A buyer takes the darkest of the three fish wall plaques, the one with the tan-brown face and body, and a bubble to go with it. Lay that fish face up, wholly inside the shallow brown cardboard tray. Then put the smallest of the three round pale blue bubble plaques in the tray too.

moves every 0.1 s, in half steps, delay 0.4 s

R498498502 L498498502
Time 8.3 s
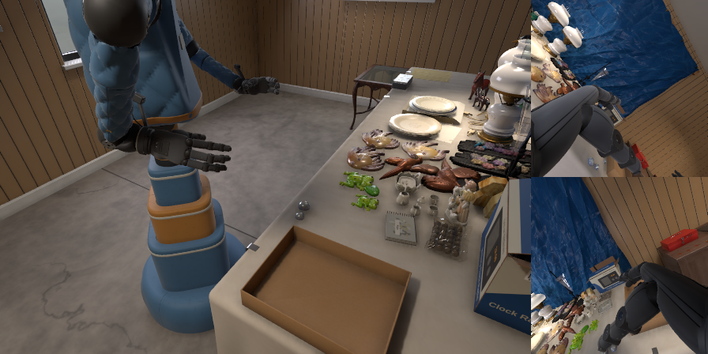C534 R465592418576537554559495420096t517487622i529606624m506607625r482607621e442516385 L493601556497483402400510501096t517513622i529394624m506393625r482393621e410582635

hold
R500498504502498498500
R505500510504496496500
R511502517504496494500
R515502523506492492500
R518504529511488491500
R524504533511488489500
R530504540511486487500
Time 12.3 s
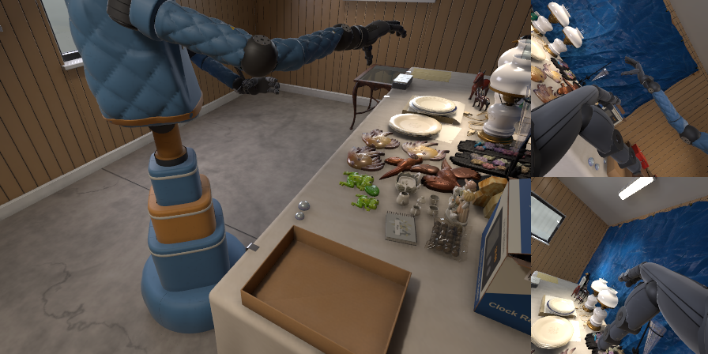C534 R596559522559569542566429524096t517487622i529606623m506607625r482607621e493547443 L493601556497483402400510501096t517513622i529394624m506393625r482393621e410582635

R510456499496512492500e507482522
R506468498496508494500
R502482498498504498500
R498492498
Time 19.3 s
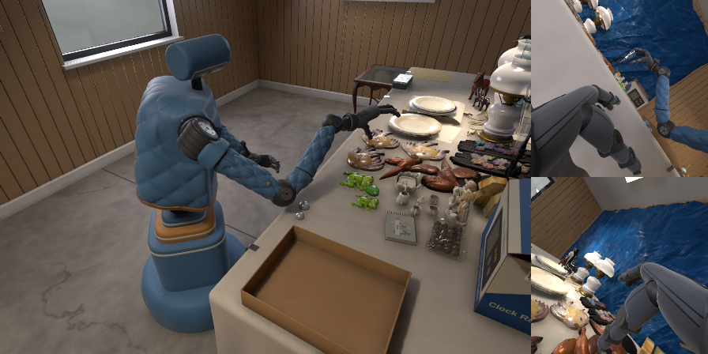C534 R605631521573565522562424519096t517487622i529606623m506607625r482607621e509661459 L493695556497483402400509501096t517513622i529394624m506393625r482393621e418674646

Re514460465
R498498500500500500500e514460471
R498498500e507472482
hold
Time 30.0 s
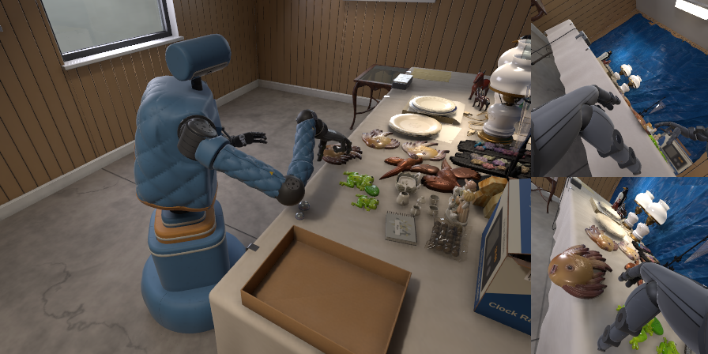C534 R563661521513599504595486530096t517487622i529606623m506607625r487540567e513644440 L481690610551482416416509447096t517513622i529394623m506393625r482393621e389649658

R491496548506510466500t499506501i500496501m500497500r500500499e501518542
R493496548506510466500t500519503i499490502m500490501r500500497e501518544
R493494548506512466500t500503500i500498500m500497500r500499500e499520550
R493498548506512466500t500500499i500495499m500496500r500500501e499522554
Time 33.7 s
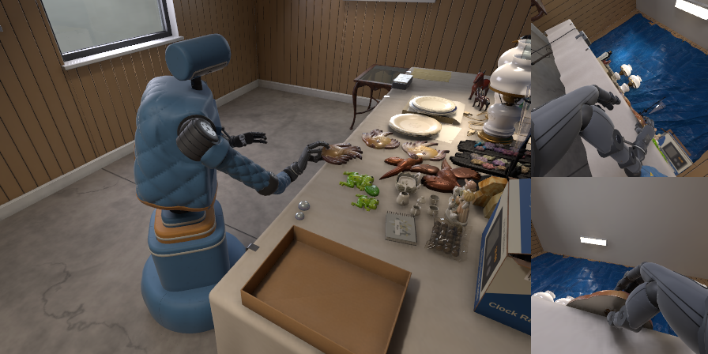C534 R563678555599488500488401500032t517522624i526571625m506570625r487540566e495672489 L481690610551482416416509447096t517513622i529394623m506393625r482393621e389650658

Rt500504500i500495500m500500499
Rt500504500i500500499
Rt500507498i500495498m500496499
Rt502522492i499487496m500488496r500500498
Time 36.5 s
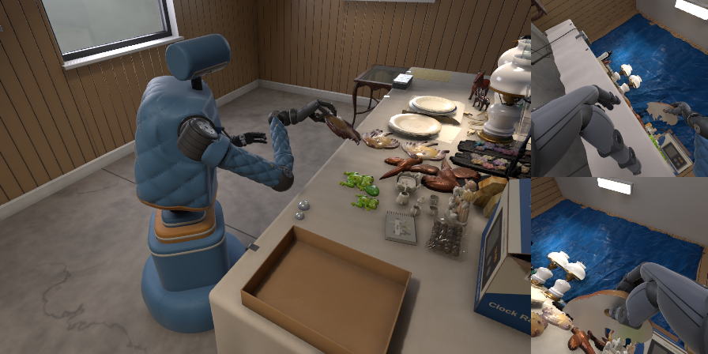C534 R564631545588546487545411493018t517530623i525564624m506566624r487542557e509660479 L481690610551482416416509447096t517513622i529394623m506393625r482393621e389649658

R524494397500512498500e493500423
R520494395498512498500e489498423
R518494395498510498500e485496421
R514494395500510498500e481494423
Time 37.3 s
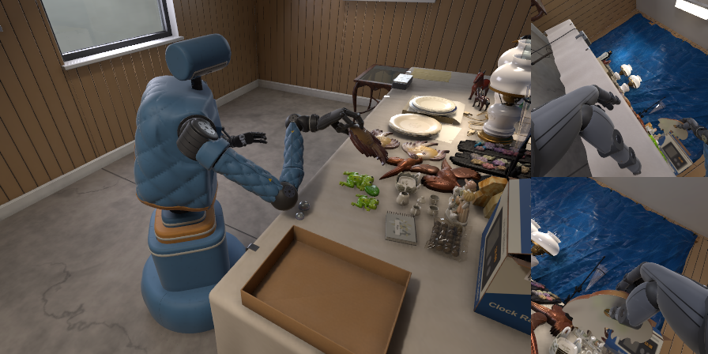C534 R578626501582550473548413485018t517530623i525564624m506566624r487542557e508657448 L481690610551482416416509447096t517513622i529394623m506393625r482393621e389649658

R492494395498510498500e458482425
R488494395500512498500e454476425
R482494397500512498500
R478492397500512500500
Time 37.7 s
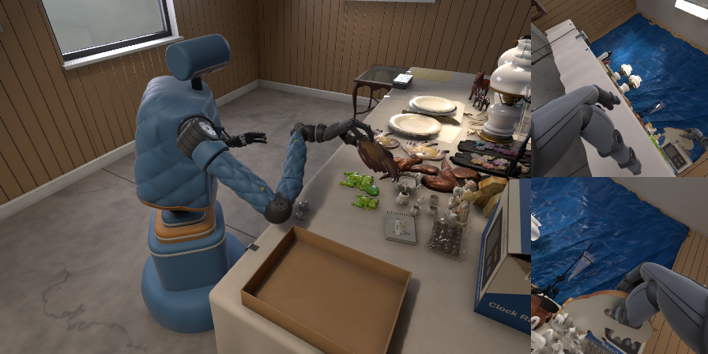C534 R580626477580550467546413481018t517530623i525564624m506566624r487542557e502655430 L481690610551482416416509447096t517513622i529394623m506393625r482393621e389649658

R474494398498510500500
R470494398498510498500e434440428
R466494400500512498500e434420432
R462494402500512500500
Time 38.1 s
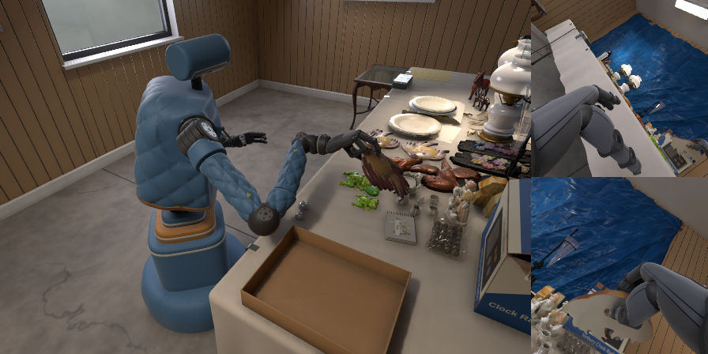C534 R577626454577550461544413477018t517530623i525564624m506566624r487542557e491649413 L481690610551482416416509447096t517513622i529394623m506393625r482393621e389649658

R458494405498512500500
R457492413498512500500
R455490413500512500500e446352491
R447490411500512498500e440370502
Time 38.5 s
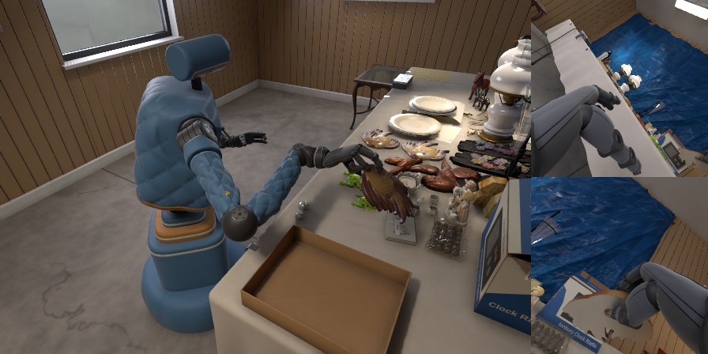C534 R571625431574550455542413474018t517530623i525564624m506566624r487542557e476635397 L481690610551482416416509447096t517513622i529394623m506393625r482393621e389649658

R441490408498512498500
R437492412498512500500
R435492416500514500500
R431492418500514500500
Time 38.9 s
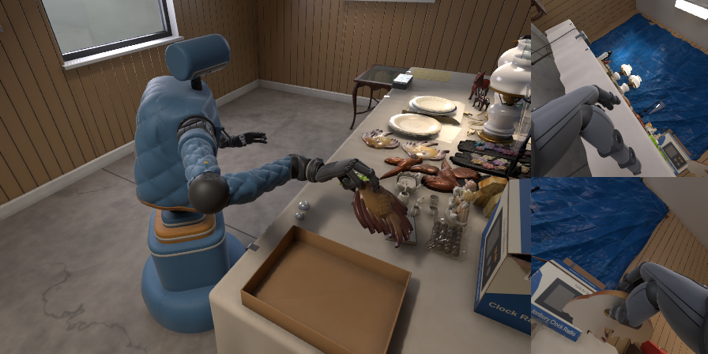C534 R561625408570550449540413470018t517530623i525564624m506566624r487542557e458596391 L481690610551482416416509447096t517513622i529394623m506393625r482393621e389650658

R430494424498512500500
R428492430498512500500
R439492444498512500500e465466520
R456494463e481478515
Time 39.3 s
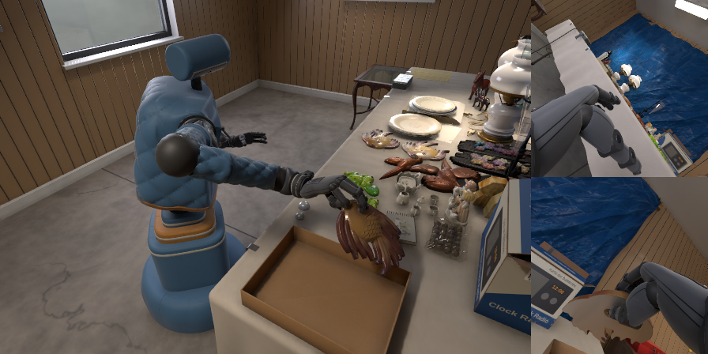C534 R549625391566550444537413467018t517530623i525564624m506566624r487542557e448582394 L481690610551483416416509447096t517513622i529394623m506393625r482393621e389650658

R477496481500504500500
R488494493
hold
hold
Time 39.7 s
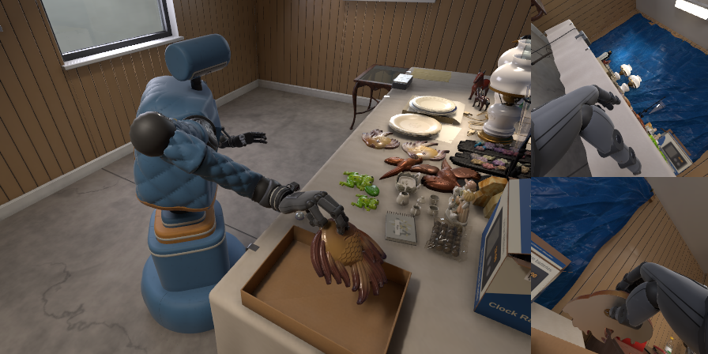C534 R534624375561550438535413464018t517530623i525564624m506566624r487542557e437573399 L481690610551482416416509447096t517513622i529394623m506393625r482393621e389650658

hold
hold
hold
R498494504
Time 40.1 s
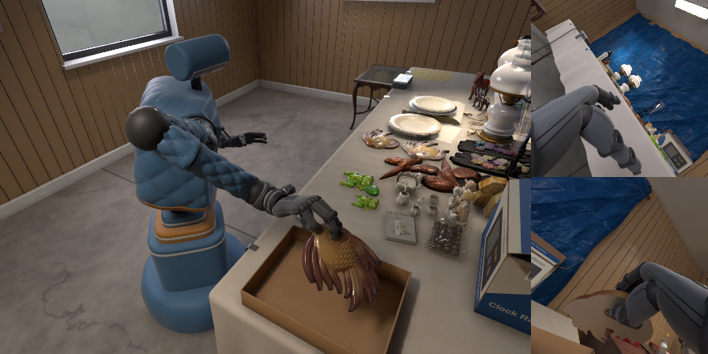C534 R531624373559550437534414463018t517530623i525564624m506566624r487542557e436571400 L481690610551483416416509447096t517513622i529394623m506393625r482393621e389650658

hold
hold
R498498500
R498512500
R500530498
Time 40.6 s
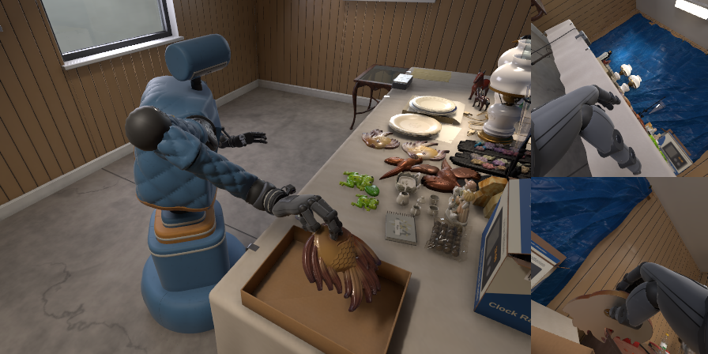C534 R531624373559550437534414463018t517530623i525564624m506566624r487542557e436571400 L481690610551483416416509447096t517513622i529394623m506393625r482393621e389650658

R502548496
R504560494
R504566492
R504566494
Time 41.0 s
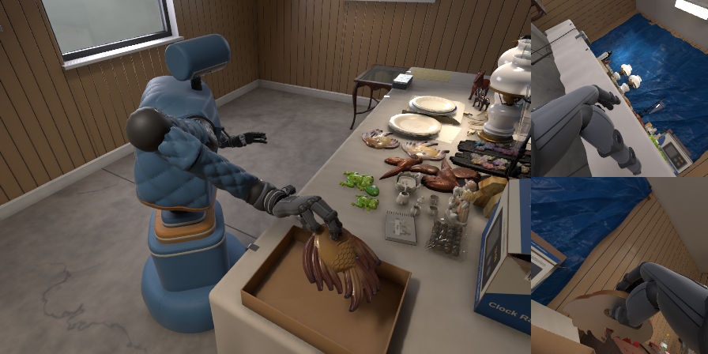C534 R531626373559550437534414463018t517530623i525564624m506566624r487542557e436572399 L481690610551483416416509447096t517513622i529394623m506393625r482393621e389650658

R502564496e539546482
R500558498502500502500
R494544504510500509500
R489530509515500515500
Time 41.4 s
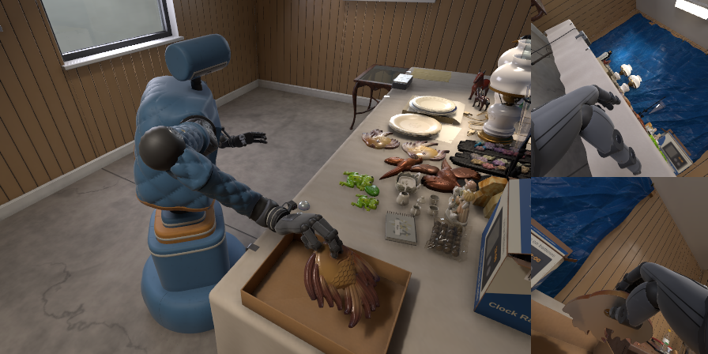C534 R532639371559550437534414463018t517530623i525564624m506566624r487542557e443581394 L481690610551483416416509447096t517513622i529394623m506393625r482393621e389650658

R487524511517500517500
R489528511517500517500t503530488i499485495m500487495
R491530510517500517500t501513497i500496500m500496500
R491532510517500517500t500503499i500503501m500502501
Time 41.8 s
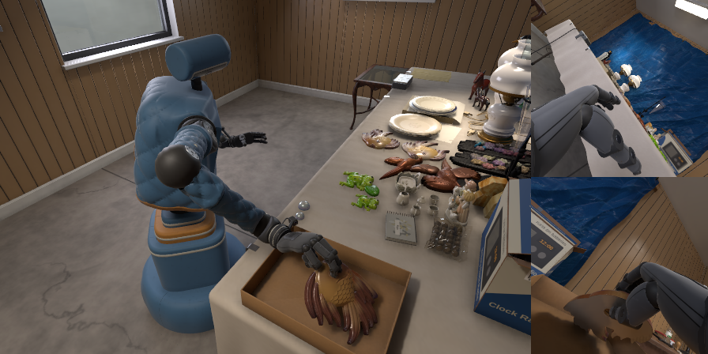C534 R533653371558554439537416460018t517530623i525564624m506565624r487542557e449589391 L481690610551483416416509447096t517513622i529394623m506393625r482393621e389650658

R492534508519500517500t500502499i500503501m500501501
R494534504519500517500
R494530502517498517500t500504499i500499500m500496499
R496530502515498515500t500500499i500504500m500501499r500499502
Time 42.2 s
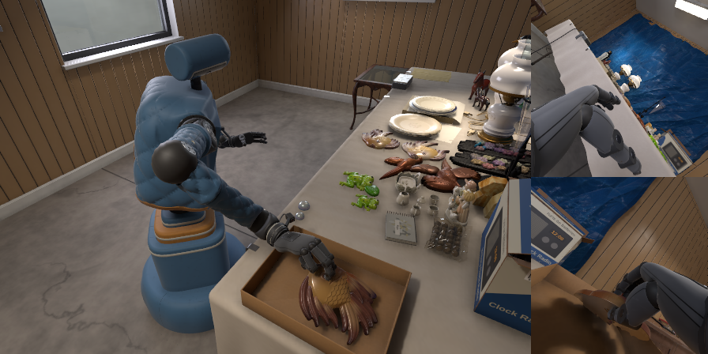C534 R531658373552565445544424452021t518525624i525562623m506565623r487542557e448587392 L481690610551482416416509447096t517513622i529394623m506393625r482393621e389650658

R498528498515500515500t499499499i501509500m500504499r500499505
R500526498515500515500t499503499i501508499r500498506
R496514502515500515500t499500499i501513499m500507499r500499506
R487500509515500515500i501506500m500506500r500499505
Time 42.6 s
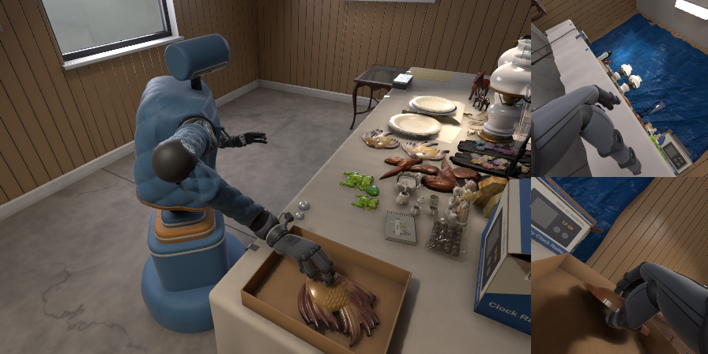C534 R529665375546575452551434445037t518518624i526569625m506573625r487542557e448586392 L481690610551482416416509447096t517513622i529394623m506393625r482393621e389650658

R487468511511500511500t499498499m500507499
R492432508508500506500t500496500m500503500r500500502
R497408512506500504500t500495500i500502500e468426538
R501398520506500504500t500496501m500499501e473418548
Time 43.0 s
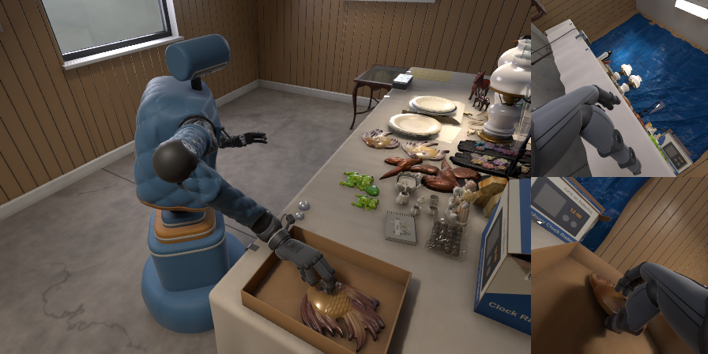C534 R529670375538583460557445439049t517514624i526579624m506581624r487540563e448586392 L481690610551483416416509447096t517513622i529394623m506393625r482393621e389650658

R506404538510500509500t500493501i501507500m500503501e481420555
R509418555513500513500t500498500i500502500m500501500e483442545
R509444553513500513500t500494500i501506500m500505500e486472525
R506468538510498509500t500496500e492492508
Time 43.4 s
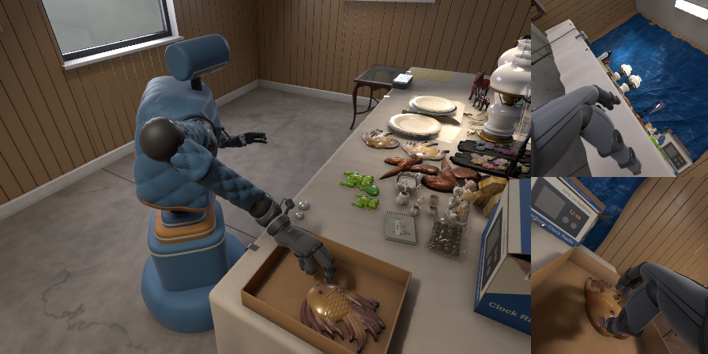C534 R527658378533588465560452436057t517511623i527583625m506586624r487540566e442574398 L481690610551482416416509447096t517513622i529394623m506393625r482393621e389650658

R503486518506498504500e498500500
R500494504
hold
hold
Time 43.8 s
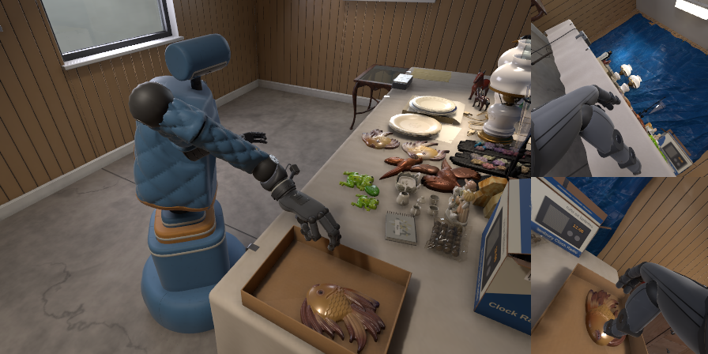C534 R529641388525593473563463432065t517506623i527588625m506588624r487540567e437561407 L481690610551482416416509447096t517513622i529394623m506393625r482393621e389650658

hold
hold
R496498498
R496498496
R498498498
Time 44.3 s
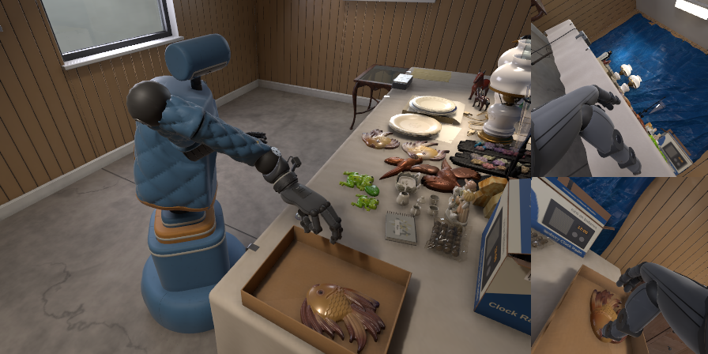C534 R529640391524594475565466432073t516502624i528591625m506591625r487540567e437561408 L481690610551483416416509447096t517513622i529394623m506393625r482393621e389650658

hold
hold
hold
Rt500499500i500502500m500495499
Rt500494500i500507501m500478492
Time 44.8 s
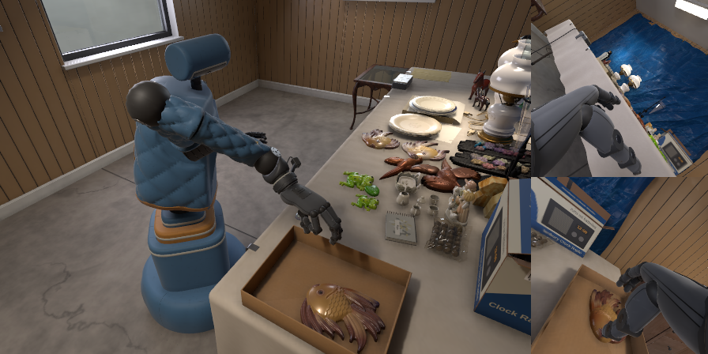C534 R529640390524594475565466432073t516502624i528591625m506591625r487540567e436561408 L481690610551483416416509447096t517513622i529394623m506393625r482393621e389650658

Rt500489499i501511500m500458471
Rt501487498i501511499m500460457
Rm500477464
hold
Rm500498493
Rm500500495
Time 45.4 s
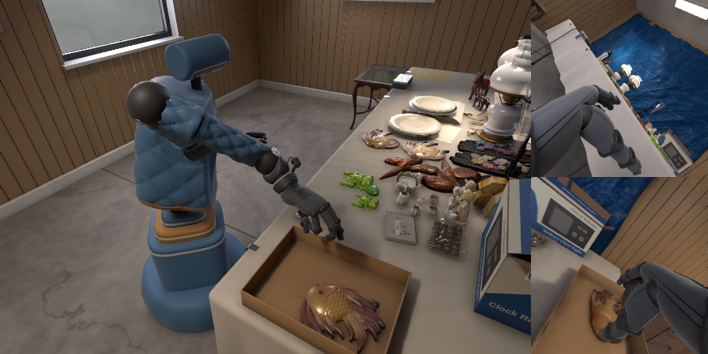C534 R529640390524594475565466432070t516496624i528599625m506567615r487540567e436561408 L481690610551482416416509447096t517513622i529394623m506393625r482393621e389650658

hold
hold
hold
hold
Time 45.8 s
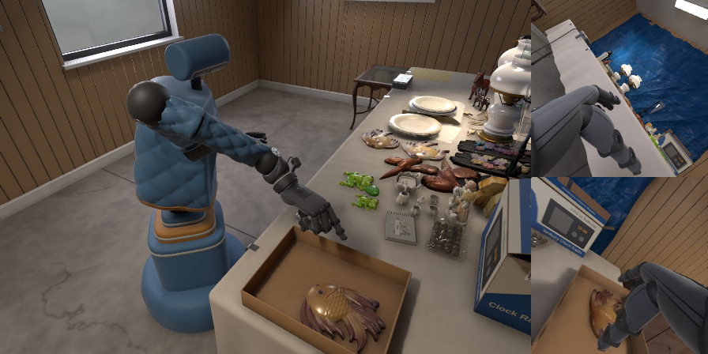C534 R529640390524594475565466432070t517487622i529604624m506544578r487540567e436561408 L481690610551482416416509447096t517513622i529394623m506393625r482393621e389650658

Rt500503501i500498501
R500502508500498504500t500502501i500499500e506506494
R501508520500494508500t500508502i500497501e509512490
R506514536499486512500t500506502i500495501e513520483
R509520551499480518500t499511502i499491502m500500499r500500499e525518483
R511524557499478522500t500502500i500498500m500499500r500500501
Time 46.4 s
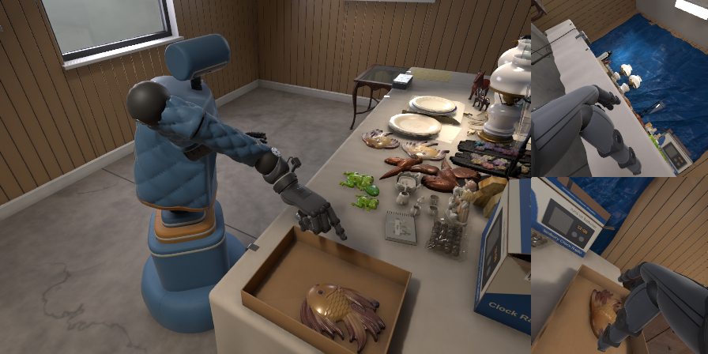C534 R529640390524594475565466432070t517488622i529604624m506544575r487540567e436561408 L481690610551483416416509447096t517513622i529394623m506393625r482393621e389650658

R511526559499476524500t500506499i500496499r500500501
R510526561499476524500t500506496i499492496m500500501r500500501
R510530563499476522500t500510493i499490495
R512542561499478522500t500512487i499489489
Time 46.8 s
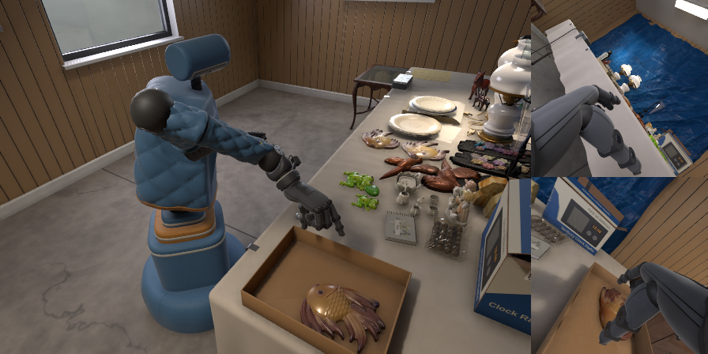C534 R531644398517596477574472439059t517495624i528597626m506544575r487540566e439564405 L481690610551483416416509447096t517513622i529394623m506393625r482393621e389650658

R513554557499480520500t500512486i499488486
R511568545501486514500t500509492i499490492e573542488
R508574531502492506500t500508499i499492498m500500498r500500498e565554482
R505558516t500499499i500501498m500500499r500500499e545550483
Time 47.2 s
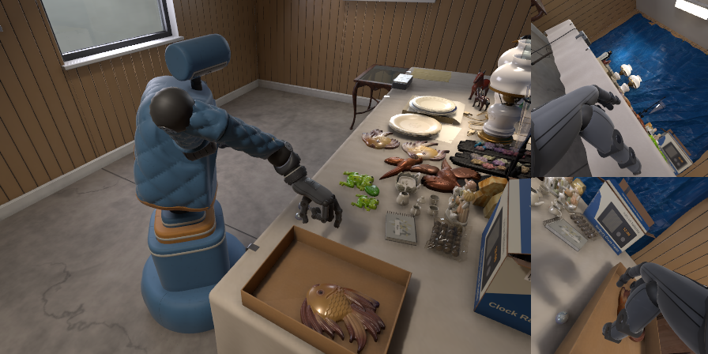C534 R533650412503597477588486454044t517505621i527588623m506544575r487540567e450564405 L481690610551483416416509447096t517513622i529394623m506393625r482393621e389650658

R502536506t500504498i500501499
R500516504t501512495i500491495m500500498r500500498
R498502500500500500500t500500499i500499499m500500501r500500501
R498498500
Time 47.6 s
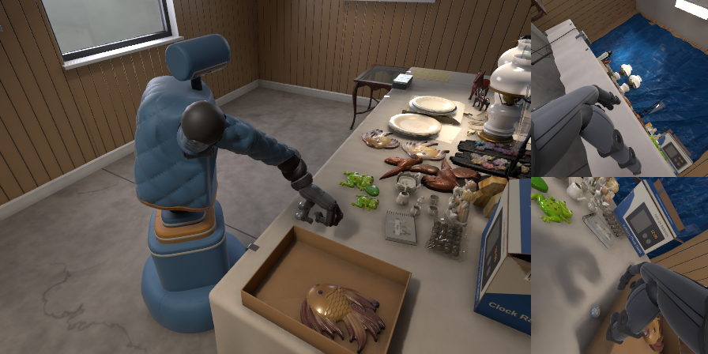C534 R536665422494597476593497464025t517518609i526575612m506544575r487540567e465572402 L481690610551483416416509447096t517513622i529394623m506393625r482393621e389649658

hold
hold
R498500498496500500500
R496504498490500501500
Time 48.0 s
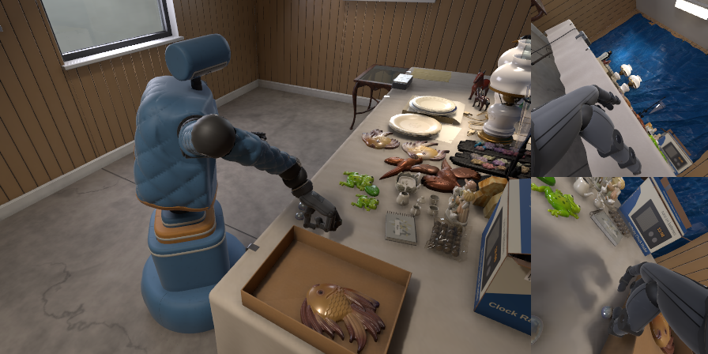C534 R536671423494597476593497464015t518525607i526570608m506544573r487540565e468577401 L481690610551483416416509447096t517513622i529394623m506393625r482393621e389650658

R492512498484500503500
R490518495478500505500
R490520493474500506500
R490520495474500506500
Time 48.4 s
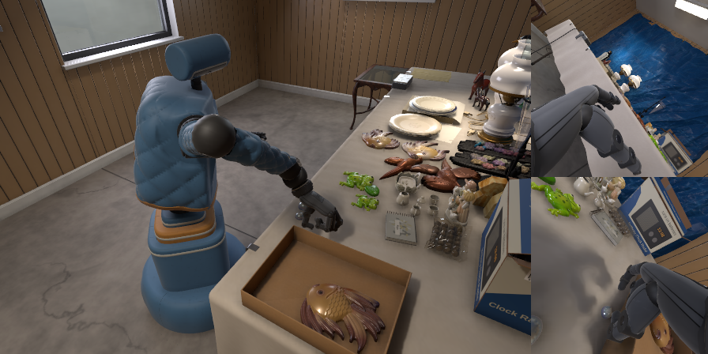C534 R536671423494597475593496464024t517518608i526574609m506544575r487540567e469577401 L481690610551483416416509447096t517513622i529394623m506393625r482393621e389650658

R492522496482500505500
R494522498488500503500
R496518498
R496512498496500500500
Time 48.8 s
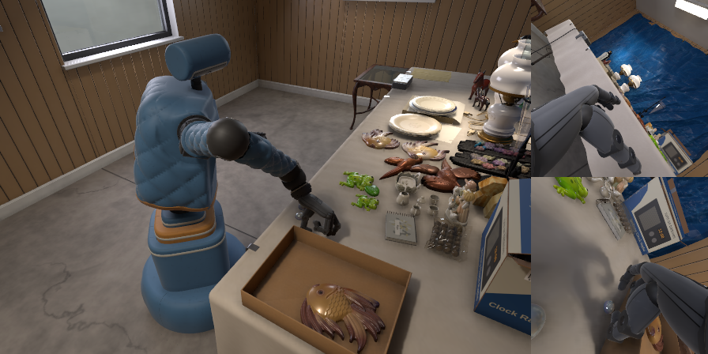C534 R535675421491591460593494465024t517518608i526574609m506544575r487540567e477580403 L481690610551483416416509447096t517513622i529394623m506393625r482393621e389650658

R496508498i500501501e512502507
R496508498t500505500i499496501e508502504
Re506504502
hold
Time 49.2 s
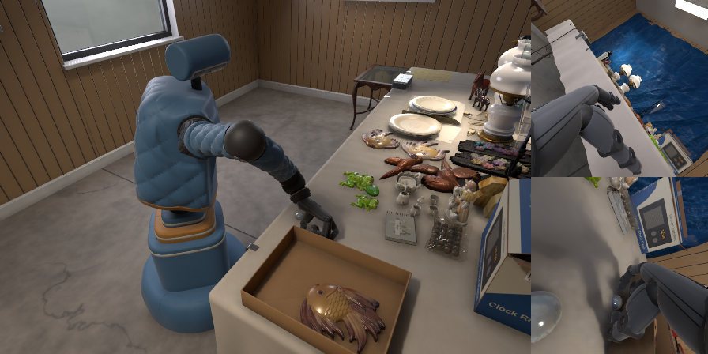C534 R534679420489586450594492465024t517518608i526574608m506544575r487540567e485583406 L481690610551482416416509447096t517513622i529394623m506393625r482393621e389649658

Ri500496501
Rt500502500
Ri499496501
Rt501502500i500496501
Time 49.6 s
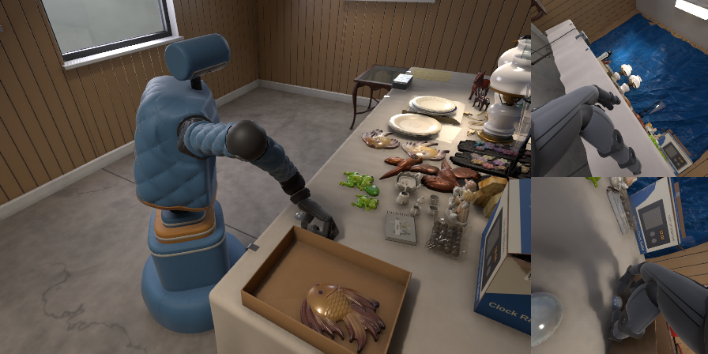C534 R534679420489586449593491465020t517521607i526572608m506544575r487540567e486583407 L481690610551482416416509447096t517513622i529394623m506393625r482393621e389650658

Rt501503500
Rt500503500i499496501
hold
Rt500502500i500496501
